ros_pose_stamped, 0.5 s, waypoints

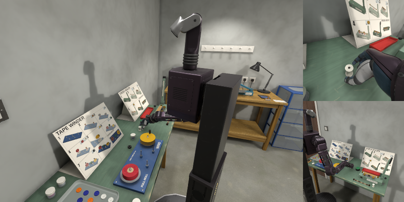R 479 -152 30, 34 49 -80, 82 -57 0, 27, tips 12 12 105, 12 65 105, 5 37 62, -9 34 55, -18 33 50. Base. Camera -209 622 686, 56 -74 -38, -80 -60 1
pose: {position: {x: 0.4787, y: -0.1524, z: 0.0296}, orientation: {x: -0.841, y: -0.439, z: -0.279, w: 0.148}}
gripper: {position: 0.0267}
thumb: {thumb_x: 0.0123, thumb_y: 0.0118, thumb_z: 0.1048}
index: {index_x: 0.0123, index_y: 0.0655, index_z: 0.1054}
middle: {middle_x: 0.0052, middle_y: 0.0367, middle_z: 0.0623}
ring: {ring_x: -0.0085, ring_y: 0.0339, ring_z: 0.0552}
little: {little_x: -0.0182, little_y: 0.0326, little_z: 0.0496}
base: {forward: 0.0000, left: 0.0000, turn_left: 0.000}

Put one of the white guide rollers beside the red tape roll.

pose: {position: {x: 0.4822, y: -0.1474, z: 0.0225}, orientation: {x: -0.841, y: -0.439, z: -0.279, w: 0.148}}
gripper: {position: 0.0212}
thumb: {thumb_x: 0.0128, thumb_y: 0.0173, thumb_z: 0.1042}
index: {index_x: 0.0129, index_y: 0.0598, index_z: 0.1048}
middle: {middle_x: 0.0052, middle_y: 0.0367, middle_z: 0.0617}
little: {little_x: -0.0180, little_y: 0.0325, little_z: 0.0496}
base: {forward: 0.0002, left: 0.0002, turn_left: 0.000}
